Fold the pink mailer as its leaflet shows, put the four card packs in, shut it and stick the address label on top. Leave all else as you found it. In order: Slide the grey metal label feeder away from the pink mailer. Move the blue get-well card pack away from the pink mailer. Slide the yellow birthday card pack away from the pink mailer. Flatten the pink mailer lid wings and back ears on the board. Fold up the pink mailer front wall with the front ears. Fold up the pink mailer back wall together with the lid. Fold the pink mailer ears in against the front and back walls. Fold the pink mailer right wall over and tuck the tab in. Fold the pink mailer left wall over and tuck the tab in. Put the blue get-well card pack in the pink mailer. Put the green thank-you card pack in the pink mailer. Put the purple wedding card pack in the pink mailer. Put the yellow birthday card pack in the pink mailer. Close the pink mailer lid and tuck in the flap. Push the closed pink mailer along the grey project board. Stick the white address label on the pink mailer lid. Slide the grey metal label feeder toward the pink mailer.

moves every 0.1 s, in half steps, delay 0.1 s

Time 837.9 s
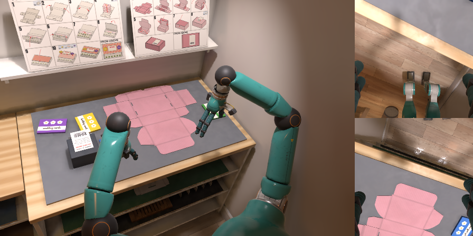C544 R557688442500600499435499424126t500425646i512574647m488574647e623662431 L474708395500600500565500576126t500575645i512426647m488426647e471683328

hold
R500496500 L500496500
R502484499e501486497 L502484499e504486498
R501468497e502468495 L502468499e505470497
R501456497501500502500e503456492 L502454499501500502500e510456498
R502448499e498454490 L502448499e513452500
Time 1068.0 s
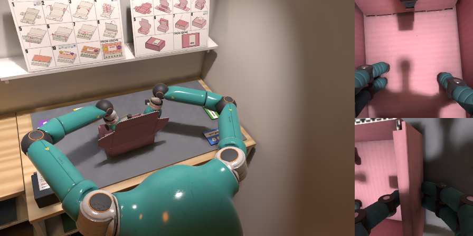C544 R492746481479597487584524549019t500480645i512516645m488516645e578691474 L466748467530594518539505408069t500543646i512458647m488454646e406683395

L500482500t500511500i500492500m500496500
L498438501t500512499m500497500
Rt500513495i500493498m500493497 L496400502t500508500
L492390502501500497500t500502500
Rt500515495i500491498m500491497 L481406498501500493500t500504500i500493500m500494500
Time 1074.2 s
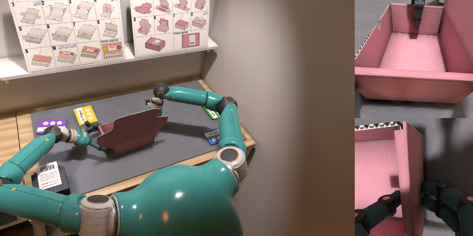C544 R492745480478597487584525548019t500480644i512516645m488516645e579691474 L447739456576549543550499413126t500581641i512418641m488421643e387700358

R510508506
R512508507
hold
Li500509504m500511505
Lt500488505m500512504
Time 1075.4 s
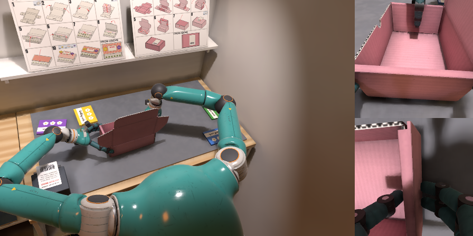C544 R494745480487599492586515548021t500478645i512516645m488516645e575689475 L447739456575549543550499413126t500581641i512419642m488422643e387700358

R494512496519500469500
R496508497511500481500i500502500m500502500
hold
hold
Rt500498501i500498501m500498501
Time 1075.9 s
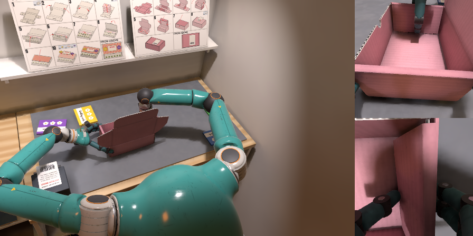C544 R493747479507600504587492549029t500474645i512520646m488519646e563687474 L447739456575549543550500413126t500581641i512419642m488421643e387700358

R501500502i500497501
Rm500497501
Ri500496500m500496500
Ri500495500m500495500
Rt500501500i500499500m500499500 Li500506503m500513505
Rt500513496i500492497m500492497
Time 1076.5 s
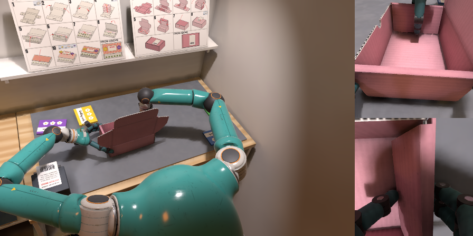C544 R493747480507600504587492549028t500471646i512517647m488516647e563687474 L447739456575549543550500413126t500581641i512419642m488421643e387700358

Rt500525491i500484493m500484493
Rt500531486i500477489m500478489
R503500501497500504500t500527488m500478490
R504498503495500509500t500525489i500477490m500477490
R504496503491498518500t500519492i500480491m500480491
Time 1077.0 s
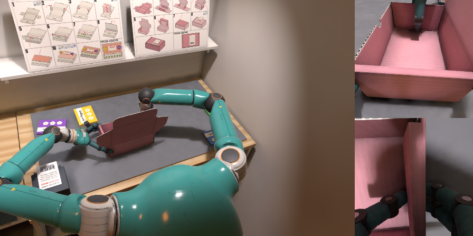C544 R494748480506600503587494549003t500488640i512509643m488509643e564687474 L446739456575549543550500413126t500581641i512419642m488421643e387700358

R505496502487498524500t500515494i500481492m500481492
R505498502486500527500t500517493
R505498502486500527500t500519491i500481491
R504498503487500524500t500520490m500482491
R504498503488500521500
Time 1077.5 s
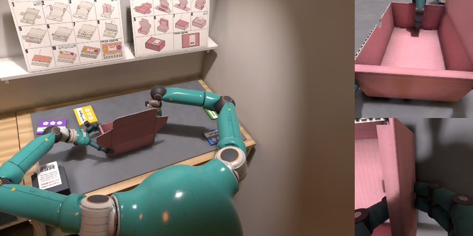C544 R495747481485598491585517549004t500485643i512506644m488506644e576690474 L446739456575549543550500413126t500581641i512419642m488421643e387700358

hold
Rt500522488i500483492m500483492
Lt500487505i500505502
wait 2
R497500499503500496500t500522489m500484493 L503500501t500494503i500503502m500507503
R497500499505500491500t500521489i500484493m500485493 L504498503t500501500i500500501m500501500
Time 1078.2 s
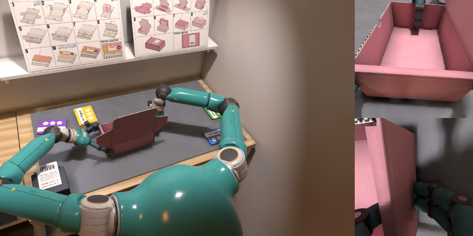C544 R495747481478597487584525548004t500485643i512506644m488506644e581692474 L447739456575549543550500413126t500580641i512418641m488421643e387700358

Lt500502499i500499499m500499499
Rt500520490i500485493 L504498503500502500500t500503498i500498498m500498498
L504498503t500503497i500497497m500496497
Rt500519490m500486493 L504498503t500508494i500492494m500490493
L501498502t500512492i500488492m500488492
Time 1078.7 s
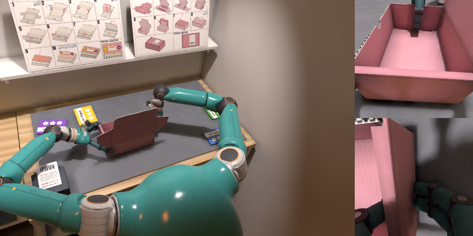C544 R495747481482598490585521548004t500485643i512506644m488506644e579691474 L447739456576549543549500413126t500584639i512415640m488418641e387700359

L498496501t500501501i500500501m500498500
L488494499499502503500t500496503i500506504m500506504
L477490493t500498502i500503502m500503502
L464484488497500504500t500498501i500502501m500502501
L453480485496500506500t500491505i500507503m500506503
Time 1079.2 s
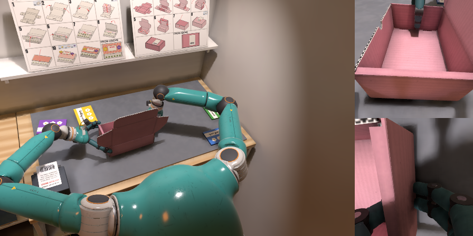C544 R495747481482598490585521548004t500485643i512506644m488506644e579691474 L445737456576550542549500413126t500588637i512413638m488415639e387699358

L449474486496500506500t500498502i500502502m500501501
L455474488496500506500t500495503i500504502m500504502e496470491
L469474495498500505500t500500501i500499500m500501501
L482476500498500505500t500491506i500509506m500509506
L491476504497500504500t500489505i500510506m500509506
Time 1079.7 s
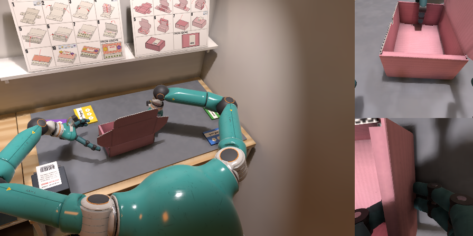C544 R495747481482598490585521548004t500485643i512506644m488506644e579691474 L433731453573555541549500413126t500584640i512416640m488417641e386692355

L494478505497500504500t500487504i500511506m500511505
L498480505t500490501i500512503m500513502
L498478505499500503500t500496500i500510501m500505500
L501478506499500503500t500500501i500506500m500504500
L504478509497500504500t500501500i500507500m500506500
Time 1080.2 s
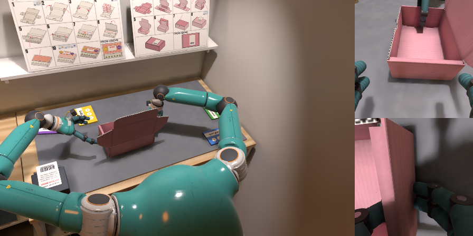C544 R495747481482598490585521548004t500485643i512506644m488506644e579691474 L432725454571558540549500413120t500569645i512431647m488433647e386689356

L510480513t500495500i500512500m500512500
L518482514499500503500t500490500i500512500m500512500
L536484521t500489500i500512500m500511500
L555490527t500491500i500505500m500505500
L567494530t500493499i500504500m500505500
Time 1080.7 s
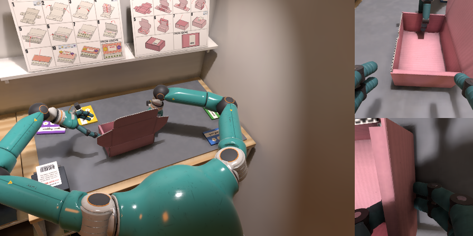C544 R495747481482598490585521548004t500485643i512506644m488506644e579691474 L436720458570561539549500413100t500562646i512445646m488444647e387687361

L572498530t500493499e513494542
L574498531t500499500i500506500m500505500
L575498533t500491501i500511500m500512500
L582500534t500497500i500501500m500501500
L590504537504502500500t500492500i500504500m500505500
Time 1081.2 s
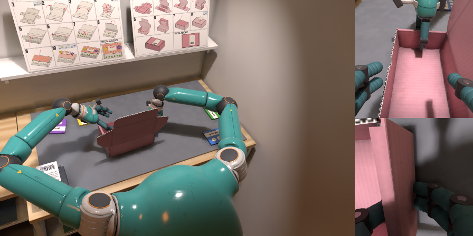C544 R495747481482598490585521548004t500485643i512506644m488506644e579691474 L455719466570561538549500413084t500554646i512453647m488452647e391687373

L596510539509504500500t500501499i500494500m500495500
L598512538513506499500t500502500i500496500e538508562
L598516538514508498500
L591516534514508498500
L558512519
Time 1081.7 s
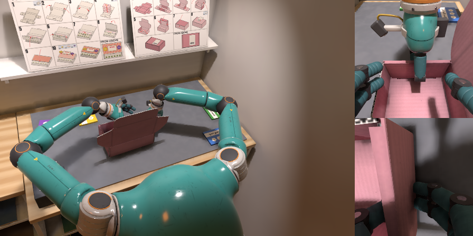C544 R495747481482598490585521548004t500485643i512506644m488506644e579691474 L481721476572557540544507411083t500551646i512451647m488451647e401689389

L519502507
hold
hold
hold
hold
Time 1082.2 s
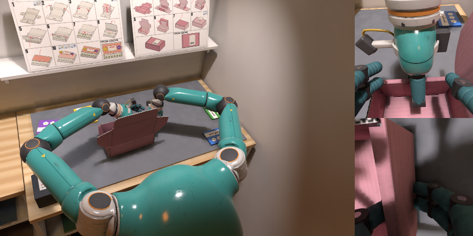C544 R495747481482598490585521548004t500485643i512506644m488506644e579691474 L489723479573555540543509410084t500551646i512450647m488451647e404691393

hold
L498500501
Ri500486494m500487494
hold
hold
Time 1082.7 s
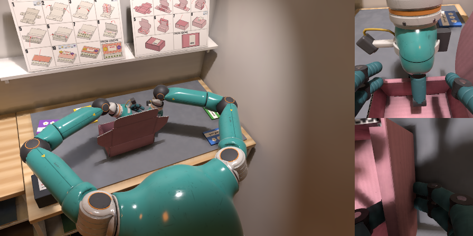C544 R495747481482598490585521548004t500485643i512506644m488506644e579691474 L488723479573555540543509410084t500551646i512450647m488451647e404691393

Rt500515493i500490496m500490496 L507514501501500502500
Rt500512495i500492497m500493498 L513526505
Rt500510496i500494498m500494498 L515532504
Rt500508496i500495498m500495498 L512532503
Rt500508496i500496498m500496498 L504528500501500502500
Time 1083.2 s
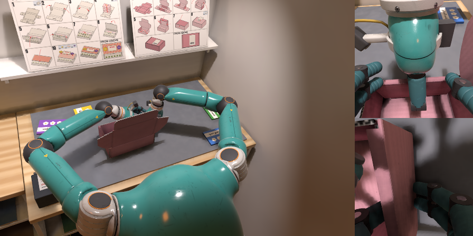C544 R495747481482598490585521548005t500484644i512506645m488506645e579691474 L491728480573556540543510410084t500551646i512450647m488451647e405693395

Rt500507497i500497499m500497499 L497524499
R499498498502500499500t500508497i500495499m500495499 L494524496
R497500499501500497500 L494528496
R497500499500500496500i500495498 L494528496
R497502499500500496500t500507498
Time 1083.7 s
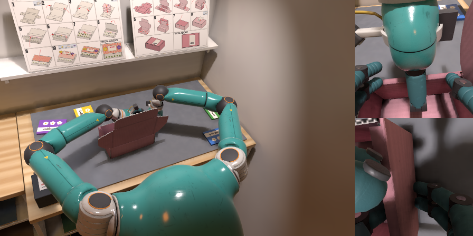C544 R495747481484598491585519548006t500484644i512507646m488507646e578691474 L491730480573554542542513410084t500552646i512450647m488450646e405696394

hold
R500502500
Lt500499500
R500502500500500500500
L496524500
L496514502493496499500m500501501
